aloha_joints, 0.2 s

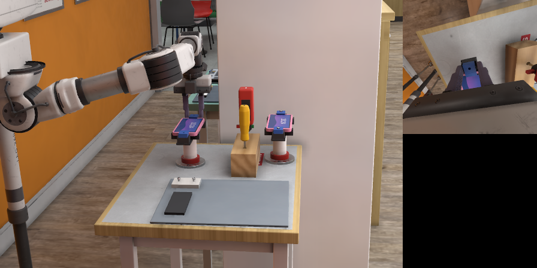R joints 1 104 -90 92 -76 89 4, 619 395 129, 1 1 -100, 100 -5 1, 33. Torso joints 631. Base. Camera 859 -1475 665, -11 95 -30, 99 11 -3
[0.009, 1.816, -1.577, 1.599, -1.334, 1.550, 0.063, 0.30, 0.631, 0.000, 0.000, 0.000]

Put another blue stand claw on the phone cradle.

[0.009, 1.815, -1.578, 1.602, -1.334, 1.548, 0.064, 0.35, 0.631, 0.000, 0.000, 0.000]
